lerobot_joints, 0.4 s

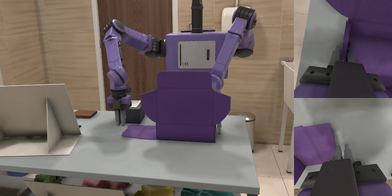R joints 124 35 25 86 -34 -64 42, 557 -314 38, 0 0 -100, -4 -100 0, 12. L joints 127 -3 24 99 -93 -30 109, 589 94 27, 55 4 -83, -6 -99 -9, 21. Torso joints 726. Base. Camera 1769 61 493, -94 -20 -26, -19 98 -4
{"right_j1.pos": 123.6, "right_j2.pos": 34.5, "right_j3.pos": 25.4, "right_j4.pos": 85.6, "right_j5.pos": -34.4, "right_j6.pos": -64.1, "right_j7.pos": 41.9, "right_grip.pos": 12, "left_j1.pos": 127.0, "left_j2.pos": -3.3, "left_j3.pos": 23.6, "left_j4.pos": 99.2, "left_j5.pos": -93.0, "left_j6.pos": -30.3, "left_j7.pos": 109.0, "left_grip.pos": 23, "t1.pos": 725.9, "forward.pos": 0.0, "left.pos": 0.0, "turn_left.pos": 0.0}

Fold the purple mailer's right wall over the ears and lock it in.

{"right_j1.pos": 119.1, "right_j2.pos": 34.4, "right_j3.pos": 26.8, "right_j4.pos": 83.4, "right_j5.pos": -34.0, "right_j6.pos": -60.9, "right_j7.pos": 39.0, "right_grip.pos": 12, "left_j1.pos": 125.4, "left_j2.pos": -4.9, "left_j3.pos": 22.8, "left_j4.pos": 98.5, "left_j5.pos": -97.7, "left_j6.pos": -31.0, "left_j7.pos": 115.0, "left_grip.pos": 23, "t1.pos": 725.1, "forward.pos": 0.0, "left.pos": 0.0, "turn_left.pos": 0.0}
